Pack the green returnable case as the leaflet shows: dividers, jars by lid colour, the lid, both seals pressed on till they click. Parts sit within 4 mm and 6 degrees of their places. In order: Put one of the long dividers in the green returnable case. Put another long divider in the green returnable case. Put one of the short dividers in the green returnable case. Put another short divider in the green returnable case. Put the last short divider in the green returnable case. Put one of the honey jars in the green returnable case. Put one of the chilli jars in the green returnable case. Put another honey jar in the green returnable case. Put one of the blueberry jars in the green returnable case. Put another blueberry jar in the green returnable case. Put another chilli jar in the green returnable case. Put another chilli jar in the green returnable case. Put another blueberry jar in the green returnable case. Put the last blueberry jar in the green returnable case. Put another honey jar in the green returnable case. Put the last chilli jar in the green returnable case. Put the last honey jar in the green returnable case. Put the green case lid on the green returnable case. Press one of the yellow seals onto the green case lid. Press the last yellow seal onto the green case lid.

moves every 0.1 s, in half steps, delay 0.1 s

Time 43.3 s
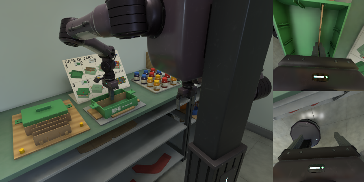C526 R569635477500600500587500549110e605567394 L455622482500600500437500578002e437515421

hold
hold
hold
L502494499
L502478499
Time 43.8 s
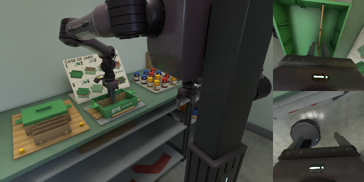C526 R569635477500600500587500549110e605567394 L455622482500600500437500578022e437515421

L497460495e491474496
L473458478500502500500
L446466456500502500503
L428480440500502500500
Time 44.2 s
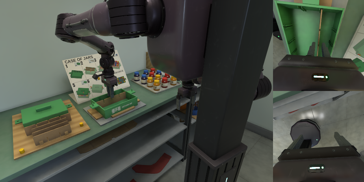C526 R569635477500600500587500549110e605567394 L453616480499600500437499578022e433510418

L421492435500502500500
L418498434
L418498434500502500500e471484441
L421496435500504500500
